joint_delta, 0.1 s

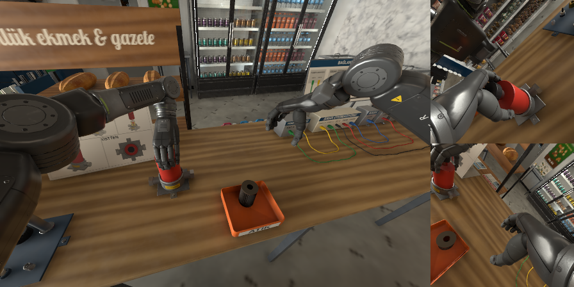R joints 109 63 -70 108 -90 80 -159, 509 -256 244, 0 0 -100, 90 45 0, 75, tips 15 2 125, 21 92 125, 4 92 126, -13 92 122, -28 94 108. L joints 117 6 -119 45 141 -115 -146, 542 110 141, 0 -1 -100, 100 -3 0, 68, tips 17 -6 125, 20 -89 125, 3 -88 125, -13 -81 121, -28 -84 109. Torso joints 170. Base. Camera 178 -13 499, 76 -9 -64, -11 -99 2

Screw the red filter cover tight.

R500500500500500500500501t500499500i500500500m500500500r500500500l500500500 L500500499500502497504485t501467495i500521499m502509499r500502500 B500500500
